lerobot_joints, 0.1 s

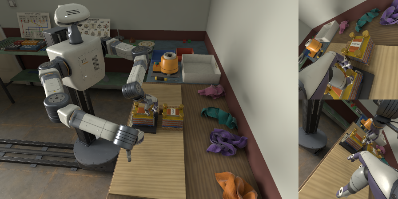R joints 91 34 -94 39 129 -100 -106, 628 -298 142, 0 1 -100, -41 91 1, 96, tips 15 -10 123, 24 103 125, 6 105 125, -10 40 66, -21 39 60. L joints 94 -10 -97 59 73 -114 138, 582 -45 134, 0 0 -100, -28 -96 0, 18, tips 15 -30 124, 24 -63 125, 6 -64 125, -10 -41 64, -21 -39 57. Torso joints 615. Base. Camera 963 -698 807, -41 68 -61, 86 50 -2
{"right_j1.pos": 91.4, "right_j2.pos": 33.8, "right_j3.pos": -93.6, "right_j4.pos": 39.1, "right_j5.pos": 128.7, "right_j6.pos": -100.4, "right_j7.pos": -105.8, "right_grip.pos": 100, "right_thumb_x.pos": 14.7, "right_thumb_y.pos": -10.4, "right_thumb_z.pos": 123.2, "right_index_x.pos": 23.7, "right_index_y.pos": 102.8, "right_index_z.pos": 125.3, "right_middle_x.pos": 6.3, "right_middle_y.pos": 104.7, "right_middle_z.pos": 125.3, "right_ring_x.pos": -9.7, "right_ring_y.pos": 40.3, "right_ring_z.pos": 65.9, "right_little_x.pos": -21.4, "right_little_y.pos": 38.8, "right_little_z.pos": 59.6, "left_j1.pos": 93.6, "left_j2.pos": -9.6, "left_j3.pos": -97.1, "left_j4.pos": 59.3, "left_j5.pos": 73.0, "left_j6.pos": -114.1, "left_j7.pos": 138.3, "left_grip.pos": 19, "left_thumb_x.pos": 15.0, "left_thumb_y.pos": -30.3, "left_thumb_z.pos": 123.5, "left_index_x.pos": 23.9, "left_index_y.pos": -62.5, "left_index_z.pos": 125.2, "left_middle_x.pos": 6.3, "left_middle_y.pos": -63.7, "left_middle_z.pos": 125.0, "left_ring_x.pos": -9.5, "left_ring_y.pos": -40.7, "left_ring_z.pos": 64.1, "left_little_x.pos": -21.1, "left_little_y.pos": -39.2, "left_little_z.pos": 57.3, "t1.pos": 614.7, "forward.pos": 0.0, "left.pos": 0.0, "turn_left.pos": 0.0}

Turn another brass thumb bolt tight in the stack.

{"right_j1.pos": 91.3, "right_j2.pos": 33.6, "right_j3.pos": -93.6, "right_j4.pos": 38.7, "right_j5.pos": 128.6, "right_j6.pos": -100.5, "right_j7.pos": -105.9, "right_grip.pos": 100, "right_thumb_x.pos": 14.8, "right_thumb_y.pos": -10.4, "right_thumb_z.pos": 123.2, "right_index_x.pos": 23.7, "right_index_y.pos": 104.4, "right_index_z.pos": 125.3, "right_middle_x.pos": 6.2, "right_middle_y.pos": 104.4, "right_middle_z.pos": 125.3, "right_ring_x.pos": -9.7, "right_ring_y.pos": 40.4, "right_ring_z.pos": 65.7, "right_little_x.pos": -21.2, "right_little_y.pos": 38.7, "right_little_z.pos": 59.6, "left_j1.pos": 96.1, "left_j2.pos": -1.8, "left_j3.pos": -99.2, "left_j4.pos": 76.1, "left_j5.pos": 67.1, "left_j6.pos": -103.0, "left_j7.pos": 122.3, "left_grip.pos": 2, "left_thumb_x.pos": 18.0, "left_thumb_y.pos": -58.0, "left_thumb_z.pos": 112.3, "left_index_x.pos": 21.6, "left_index_y.pos": -47.6, "left_index_z.pos": 119.4, "left_middle_x.pos": 5.0, "left_middle_y.pos": -49.5, "left_middle_z.pos": 118.3, "left_ring_x.pos": -9.5, "left_ring_y.pos": -40.7, "left_ring_z.pos": 61.2, "left_little_x.pos": -20.4, "left_little_y.pos": -39.6, "left_little_z.pos": 55.6, "t1.pos": 615.0, "forward.pos": 0.1, "left.pos": -0.1, "turn_left.pos": 0.0}
